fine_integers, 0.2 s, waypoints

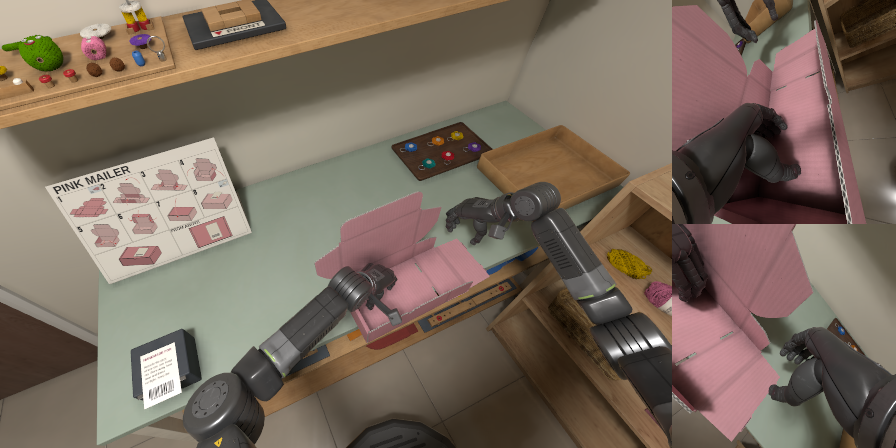R 558 -301 917, -3 0 -100, 88 47 -3, 51, tips 15 14 124, 21 79 126, 4 80 126, -12 79 121, -28 82 110. L 490 -46 837, 1 0 -100, -55 84 0, 60, tips 15 -9 125, 21 -84 125, 4 -84 125, -12 -85 122, -28 -87 109. Base. Camera 169 130 1640, 58 -13 -80, -28 -96 -4
55835,-30098,91659,-15987,-26726,296,5061,1452,1385,12443,2058,7920,12564,388,7972,12560,-1213,7932,12130,-2768,8183,10971,49011,-4601,83749,-8966,30013,-8,6013,1483,-874,12481,2095,-8412,12539,423,-8362,12539,-1208,-8495,12166,-2792,-8687,10901,0,0,0

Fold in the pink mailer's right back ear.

58293,-30571,87797,-15638,-27017,363,5056,1461,1392,12445,2061,7925,12562,391,7981,12559,-1211,7949,12132,-2771,8197,10969,48944,-4454,83112,-9019,30030,42,5948,1617,-997,12477,2097,-8423,12541,322,-8668,12539,-1212,-8478,12164,-2798,-8690,10900,3,3,4
